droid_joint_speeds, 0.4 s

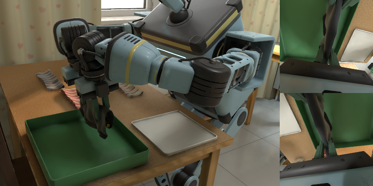R joints 125 12 -79 81 97 -103 -12, 525 -18 115, -15 3 -99, 98 -13 -15, 14. L joints 128 22 -83 84 99 -104 -34, 539 100 117, -15 3 -99, -98 13 15, 18. Torso joints 278. Base. Camera 919 730 506, -58 -71 -40, -78 62 5

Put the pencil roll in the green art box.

[-0.02, -0.15, -0.01, -0.47, -0.01, -0.06, -0.33, 0.87, -0.03, -0.15, -0.02, -0.43, -0.04, -0.05, -0.27, 0.85, 0.000, 0.000, 0.000, 0.000]
